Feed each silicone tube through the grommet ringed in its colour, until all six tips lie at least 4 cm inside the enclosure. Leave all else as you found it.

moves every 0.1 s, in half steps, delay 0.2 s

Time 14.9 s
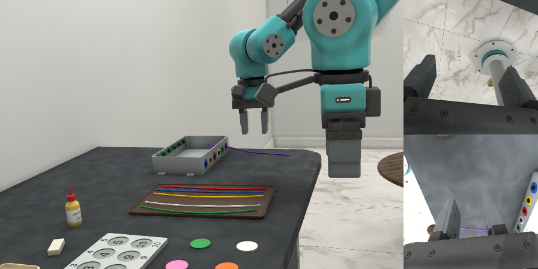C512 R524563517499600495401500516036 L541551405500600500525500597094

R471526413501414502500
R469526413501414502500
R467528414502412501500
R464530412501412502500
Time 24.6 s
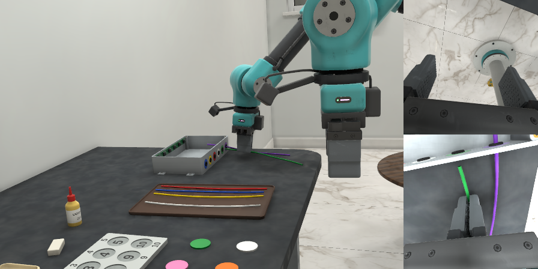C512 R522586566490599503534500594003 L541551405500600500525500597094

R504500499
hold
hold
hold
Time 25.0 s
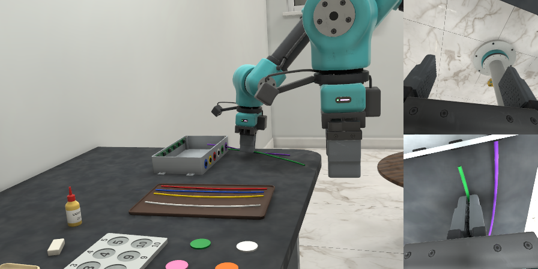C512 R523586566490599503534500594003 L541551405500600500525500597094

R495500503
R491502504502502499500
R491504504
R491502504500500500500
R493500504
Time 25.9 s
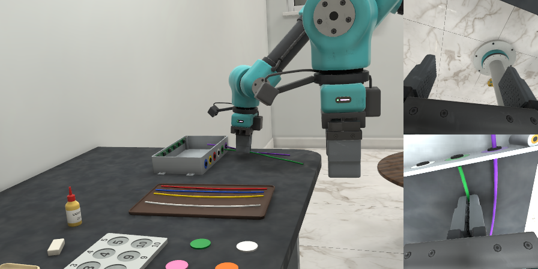C512 R521586567490599504535500594003 L541551405500600500525500597094

R492500502
hold
hold
hold
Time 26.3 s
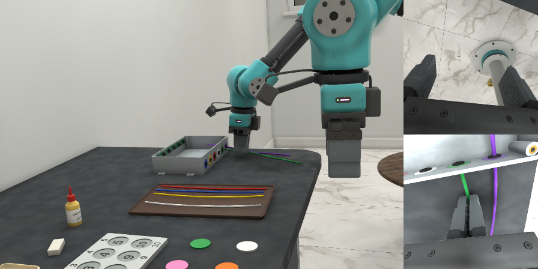C512 R519586568490599504535500594003 L541551405500600500525500597094

R490500503
R479498506
R473498509
R470496510
R473498509
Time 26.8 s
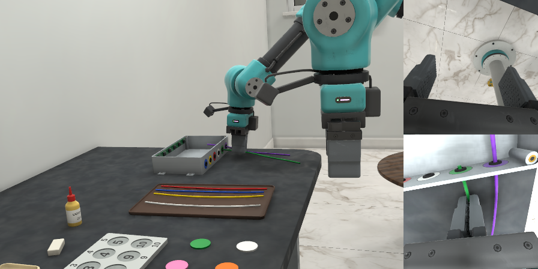C512 R518586568490599504535500594003 L541551405500600500525500597094

R481498507
hold
hold
hold
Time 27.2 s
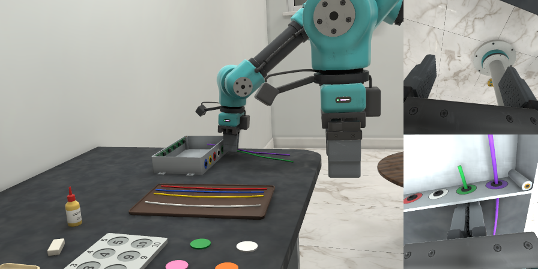C512 R512586570490599504535500594003 L541551405500600500525500597094

hold
R498500501500500500513
hold
hold
hold
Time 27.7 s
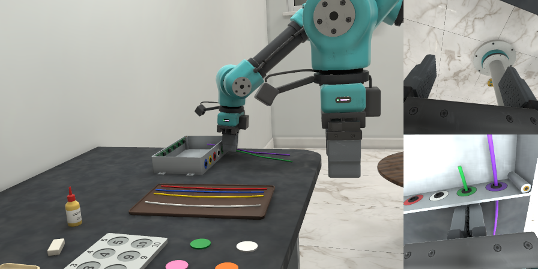C512 R511586570490599504535500594005 L541551405500600500525500597094

hold
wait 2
R510506497501498502500
R517510493502498506500
R521510492504500509500
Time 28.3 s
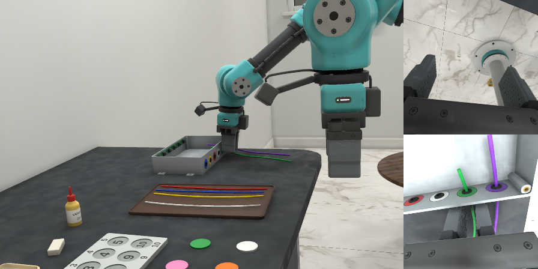C512 R511586570490599504535500594016 L541551405500600500525500597094

R519508493504500509500
R513504494
hold
hold
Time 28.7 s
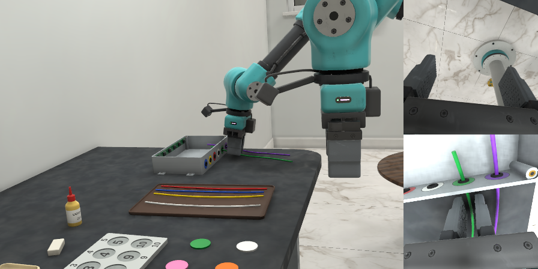C512 R515588569485599506534500594016 L541551405500600500525500597094

hold
R500502500500500500484
hold
R500500500498502501500
hold
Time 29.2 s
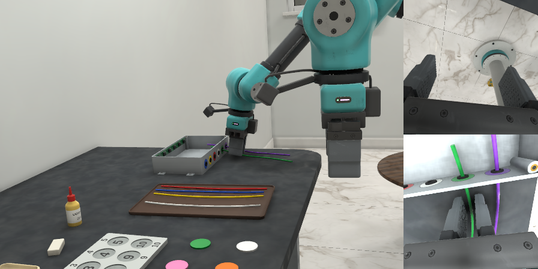C512 R516588568484599506534500594012 L541551405500600500525500597094

R500500500500500500500
R500500500
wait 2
R491498504
R483496507
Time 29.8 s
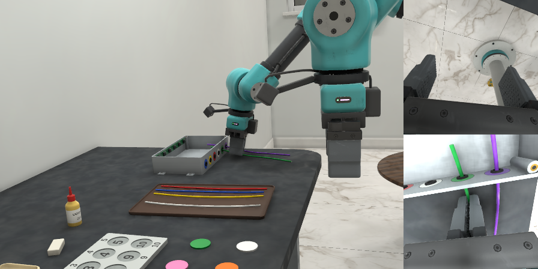C512 R516588569484599506535500594003 L541551405500600500525500597094

R479496508
R481496507
R488500503
hold
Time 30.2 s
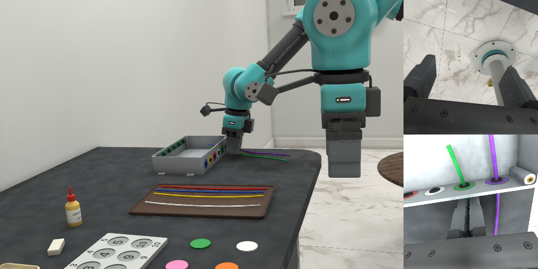C512 R513587570484599506535500594003 L541551405500600500525500597094

hold
R498498501501500502500
R500500500500500500500
hold
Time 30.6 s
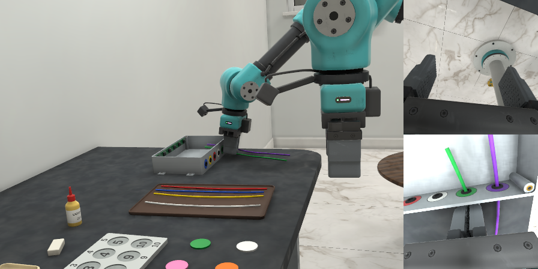C512 R512587570484599506535500594003 L541551405500600500525500597094

hold
hold
R498500501501500502513
R497500503
R499500502501500502500
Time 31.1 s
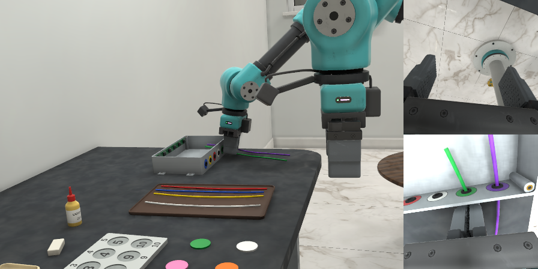C512 R512587570485599506535500594003 L541551405500600500525500597094

R500500500
hold
hold
hold
hold
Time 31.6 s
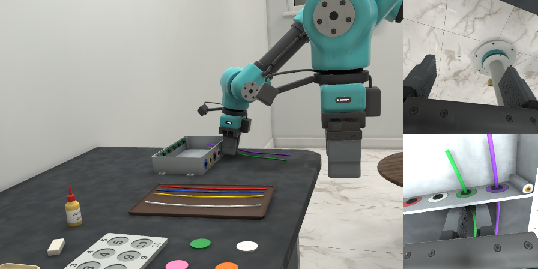C512 R511587570483598506535500594016 L541551405500600500525500597094

R504484499
R509466494502498499500
R516440481502496499500
R521424470499488498500
R524418450499462496500
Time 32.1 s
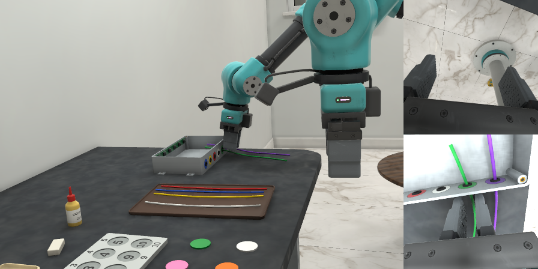C512 R512583570483598506534500594016 L541551405500600500525500597094

R527430431499436496520
R525446417498420494500
R523464413500414494500
R519480408500410494500
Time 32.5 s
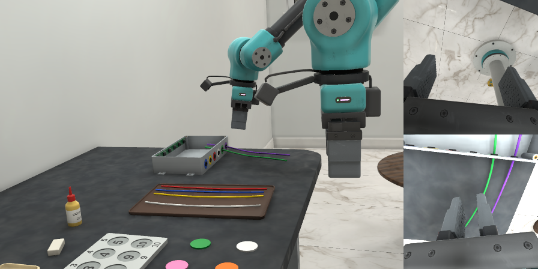C512 R518566557484599501500499600025 L541551405500600500525500597094

R517488407501408496500
R510498406503410495500
R506504405503410495500
R498512407503410495500
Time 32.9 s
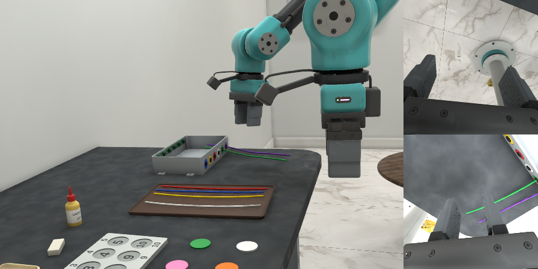C512 R523561537490599493437499578036 L541551405500600500525500597094

R490516407503410497500
R483520411504410499500
R477522415504410499500
R474526416504410499500
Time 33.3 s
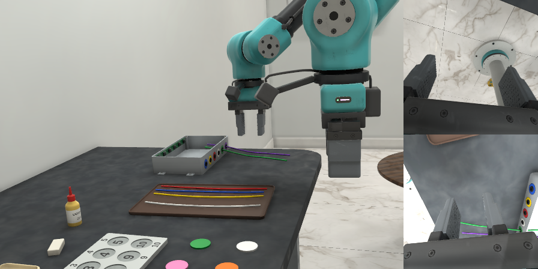C512 R522564519497600492404500529036 L541551405500600500525500597094

R470528417504410501500
R466528418505410503500
R462530421503410503500
R459532424503412503500
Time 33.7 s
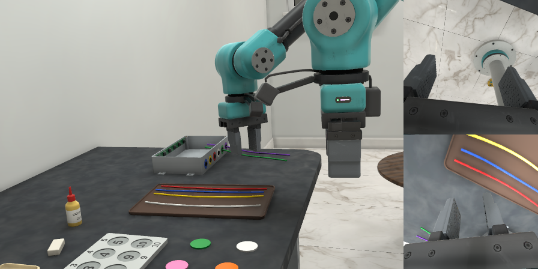C512 R516570498502600496411500454036 L541551405500600500525500597094

R457534424503414503500
R458534428501428504500
R460532434501444504500
R465526447501466504500
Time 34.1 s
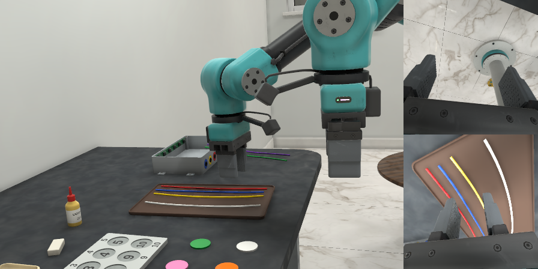C512 R507577481502600500458501409036 L541551405500600500525500597094

R475520461501484502500
R486510479
hold
hold
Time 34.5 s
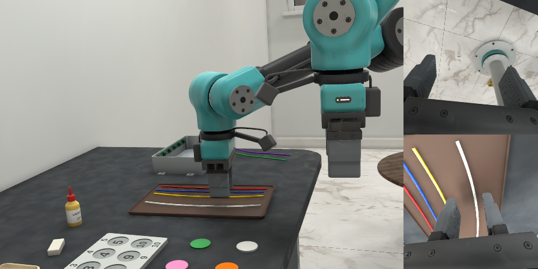C512 R501582471500600501479501402036 L541551405500600500525500597094

R498500501500500500476
R500504500
R502510499498500501500
R500510500
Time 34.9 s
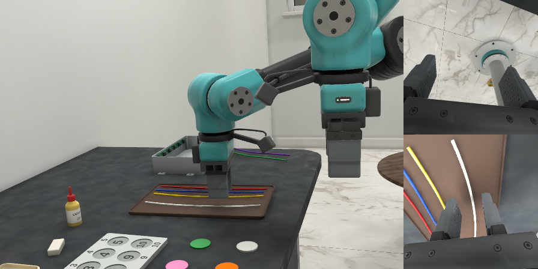C512 R501582470500600501479501402029 L541551405500600500525500597094

R500510500
R499510498
R500508500
R500510500
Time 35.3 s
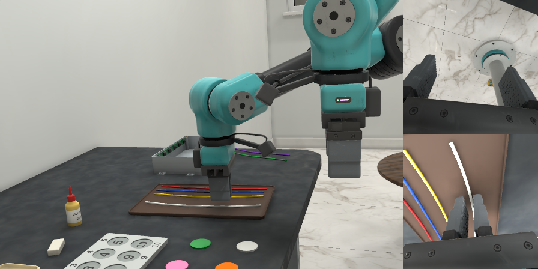C512 R501584470500600500479500402012 L541551405500600500525500597094

R500510500
R501512498
R500508500
R500510500
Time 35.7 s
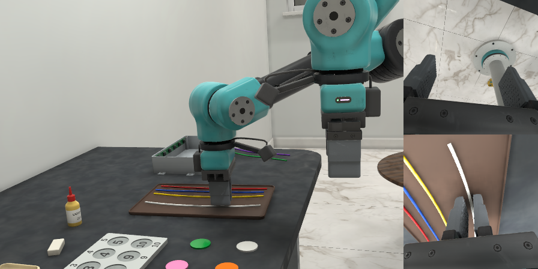C512 R501586470500600500479500402012 L541551405500600500525500597094

R500510500
R500508500
hold
R500504500
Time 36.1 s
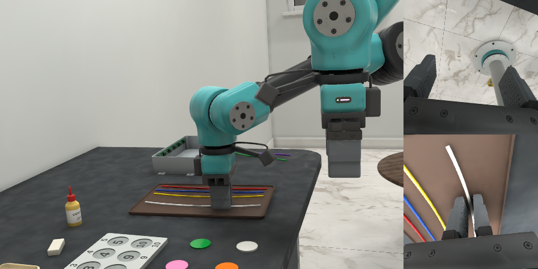C512 R501589470500600500479500402012 L541551405500600500525500597094

R499504498
R500500500
hold
hold
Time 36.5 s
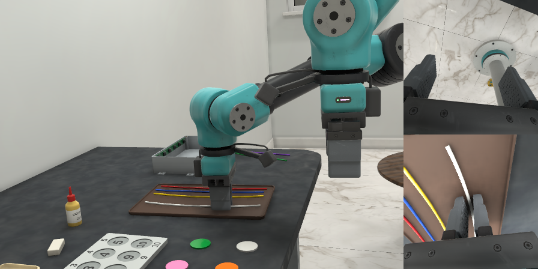C512 R501589470500600500479500402012 L541551405500600500525500597094

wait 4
R499498498500500500488
hold
hold
hold
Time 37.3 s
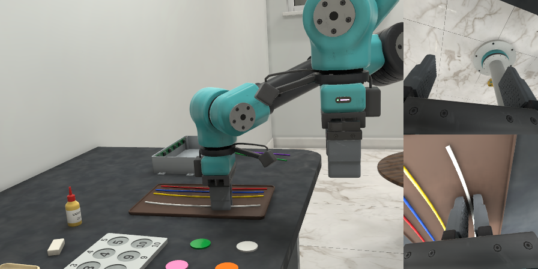C512 R501589470500600500479500402008 L541551405500600500525500597094

hold
hold
R501482502
R501460502499500498500
R502428506
